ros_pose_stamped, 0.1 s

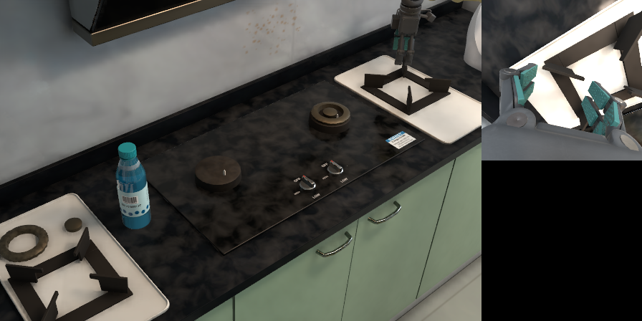R 1023 -209 76, 0 0 -100, -89 46 0, 90. Base. Camera -448 893 1040, 73 -27 -62, -35 -94 0
pose: {position: {x: 1.0227, y: -0.2092, z: 0.0764}, orientation: {x: 0.519, y: -0.855, z: 0.000, w: 0.001}}
gripper: {position: 0.0900}
base: {forward: 0.0000, left: 0.0000, turn_left: 0.000}

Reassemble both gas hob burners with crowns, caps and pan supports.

pose: {position: {x: 1.0230, y: -0.2096, z: 0.0634}, orientation: {x: 0.519, y: -0.855, z: 0.000, w: 0.001}}
gripper: {position: 0.0982}
